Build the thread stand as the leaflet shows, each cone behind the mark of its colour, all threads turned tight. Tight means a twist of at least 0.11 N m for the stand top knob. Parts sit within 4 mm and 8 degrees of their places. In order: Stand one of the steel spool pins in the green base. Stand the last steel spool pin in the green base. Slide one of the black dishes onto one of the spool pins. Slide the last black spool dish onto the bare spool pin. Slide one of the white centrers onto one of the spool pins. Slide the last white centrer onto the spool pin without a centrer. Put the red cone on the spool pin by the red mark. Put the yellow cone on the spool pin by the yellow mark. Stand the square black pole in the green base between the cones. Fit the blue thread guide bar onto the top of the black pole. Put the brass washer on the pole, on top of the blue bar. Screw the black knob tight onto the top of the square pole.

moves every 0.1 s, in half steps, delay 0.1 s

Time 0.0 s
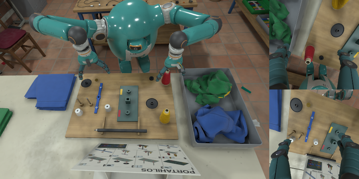C556 R438645376500600501595500531126t500425646i512574647m488574647e376596418 L539657378500600500405500469126t500575645i512426647m488426647e594617426

hold
R500492500e500490504 L500492500
R500476502498500500500e503466512 L500474500498500500500e496486502
R500458502e506438522 L500454502e493470507
R500446504498500498500e510422527 L498444502498500498500e489456511
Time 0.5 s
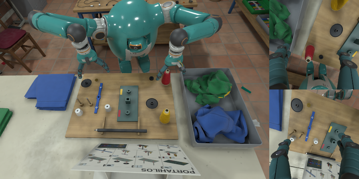C556 R438640376500600500595500531126t500425646i512574647m488574647e377589421 L539652378500600499405499469126t500575645i512426647m488426647e593613427

R498440504e513418529 L498438502498500498500e487448513
R498448502e514422527 L500448502e487450515
R498458500e516426525 L500458500e487454517
R500464500e520428522 L502468498e485458517
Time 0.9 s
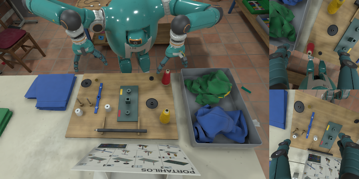C556 R438629377501600499595500531126t500425646i512574647m488574647e379576425 L539641379501600498405500469126t500575645i512426647m488426647e591605429

R500472498e524430520 L500478498502500500500e484462519
R500494496502500502500e525444510 L502498498504500502500e483478518
R499508494504500502500 L500512498
hold
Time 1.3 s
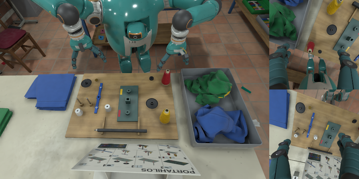C556 R438625377500600500595500531126t500425646i512574647m488574647e384561429 L539637378500600499405500469126t500575645i512426647m488426647e587597433

hold
hold
hold
R500498502 B502502496
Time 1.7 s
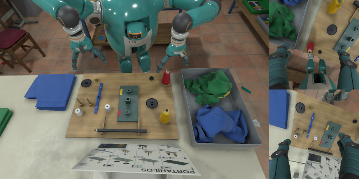C556 R438626376500600501595500531126t500425646i512574647m488574647e385561429 L539638378500600500405500469126t500575645i512426647m488426647e587597433

B509507483
B519513466
B529519451
B536524440
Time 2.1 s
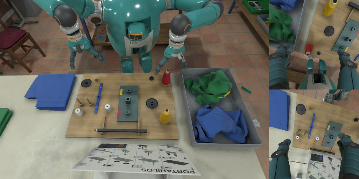C556 R435626376500600501597500524126t500425646i512574647m488574647e385561431 L535638371500600499403500476126t500575645i512426647m488426647e588597425

B539526434
B538525434
B534522440
B527518451
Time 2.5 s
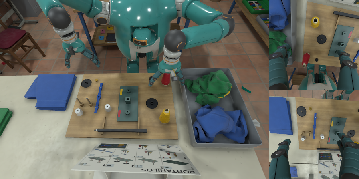C556 R428626375500600501600500503126t500425646i512574647m488574647e391561440 L525638348500600500400500497126t500575645i512426647m488426647e587597387

B519513467
L499498503 B509506485
hold
hold
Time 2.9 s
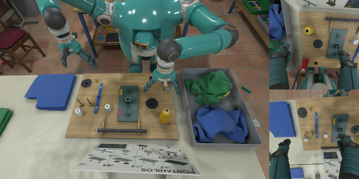C556 R426626374500600501600500497126t500425646i512574647m488574647e393561442 L521638342500600500400500503126t500575645i512426647m488426647e585597377

hold
hold
hold
hold
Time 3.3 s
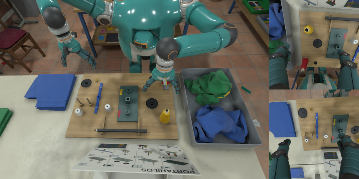C556 R425626375500600501600500497126t500425646i512574647m488574647e393561442 L521638342500600500400500503126t500575645i512426647m488426647e585597378

hold
hold
R499500498 L500500500
R496502495498502501500
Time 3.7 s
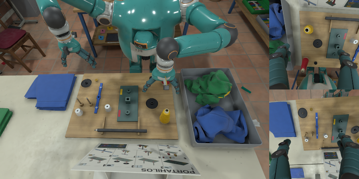C556 R425626375500600501600500497126t500425646i512574647m488574647e393561442 L521638342500600499400500503126t500575645i512426647m488426647e585597378

R490504492492504502500
R484504485487508501500 L500500500
R479504479485510500500e491504513
R473506475480512500500e489504518
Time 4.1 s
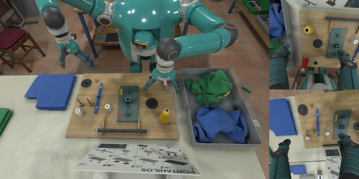C556 R423626372499600495600500492126t500425646i512574647m488574647e392562443 L521638342500600499400500503126t500575645i512426647m488426647e585597378

R469508470476514500500e483510521
R466508465471514500500e480514523
R466508460469514499500e478518523
R467504458463514497500e478520523
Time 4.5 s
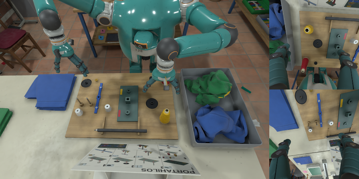C556 R416628365498597476598498482126t500425646i512574647m488574647e389563447 L521638342500600499400500503126t500575645i512426647m488426647e585598378

R471506456463514495500e472526526
R479502455461510492500e471530524
R487502453459506488500e472534521
R500502452456504485500e472538520
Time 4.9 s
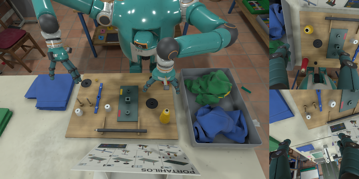C556 R410628354500587450596486476126t500425646i512574647m488574647e383569452 L521638342499600499400500503126t500575645i512426647m488426647e585597378

R517498455455498479500e470544516
R539494460455492474500e470548512
R559490466456484472500e474552505
R580486472458478466500e476554496
